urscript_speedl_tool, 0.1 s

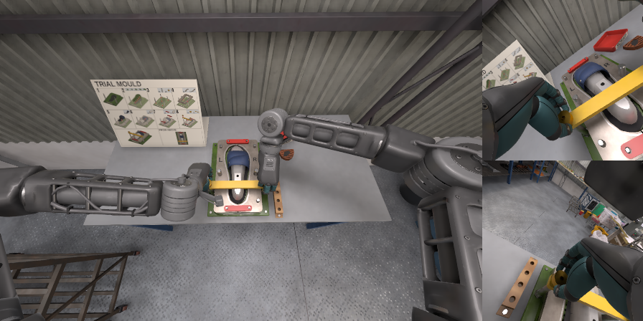R 95 543 188, 0 100 0, -10 0 -100, 23, tips 14 27 124, 24 65 125, 6 64 125, -10 41 61. L -119 541 185, -1 100 -1, 1 -1 -100, 22, tips 16 -27 124, 25 -64 125, 6 -65 125, -10 -40 61. Base. Head 0 63. Camera 675, 0 89 45, 100 0 0

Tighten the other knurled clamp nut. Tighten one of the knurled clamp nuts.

speedl(in_tool([0.000, 0.000, 0.000, 0.01, 0.00, 2.03]), a=5) # right
rq_move(234) # right
set_thumb([0.006, 0.026, -0.016]) # right
set_index([-0.005, -0.015, -0.010]) # right
set_middle([0.002, -0.012, -0.011]) # right
set_ring([0.000, 0.000, -0.013]) # right
speedl(in_tool([0.000, 0.003, -0.004, 0.04, -0.02, 1.52]), a=5) # left
rq_move(235) # left
set_thumb([0.000, 0.000, 0.000]) # left
set_index([0.000, 0.000, 0.000]) # left
set_middle([0.000, 0.000, 0.000]) # left
set_ring([0.000, -0.006, -0.016]) # left
set_base([0.000, 0.000, 0.00])
set_head([0.00, 0.00])
